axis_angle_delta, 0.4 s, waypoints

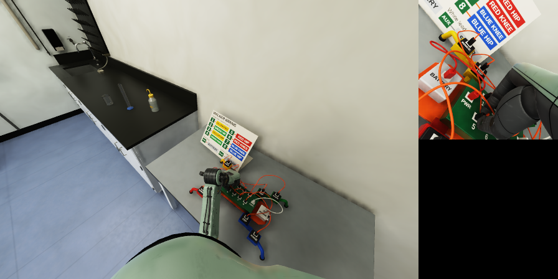R 416 -304 109, -19 -9 -98, 42 -91 0, 0, tips 20 39 149, 22 62 150, 8 54 76, -14 52 67. Base. Head -24 44. Camera 105 -33 869, 66 -29 -69, -40 -92 0

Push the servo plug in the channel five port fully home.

position: -0.2 0.2 -0.8; rotation: 0.63 0.75 0.23 0.1; thumb: 0.3 2.6 -0.9; index: 0.5 -2.4 -1.0; middle: 0.0 0.0 0.0; ring: 0.0 0.0 0.0
base: 0.0 0.0 0.0
